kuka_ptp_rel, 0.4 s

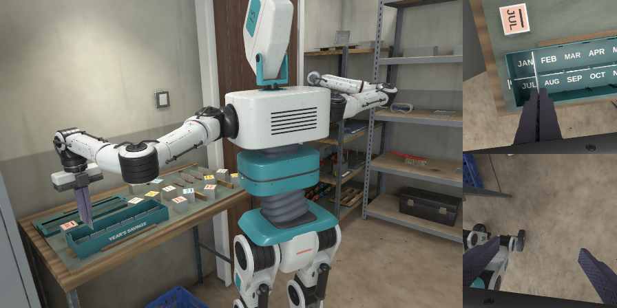R joints 104 84 -81 135 -73 105 -127, 288 -330 219, 0 0 -100, 0 -100 0, 128. L joints 99 133 -92 103 85 -97 -7, 105 650 119, 0 0 -100, 40 -92 0, 1. Torso joints 404. Base. Camera -864 523 566, 89 -34 -29, -37 -93 -6

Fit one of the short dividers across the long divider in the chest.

L: PTP_REL {A1 0.14, A2 0.02, A3 -1.08, A4 0.09, A5 -0.29, A6 0.92, A7 0.15}
L: GRIP(0.0)
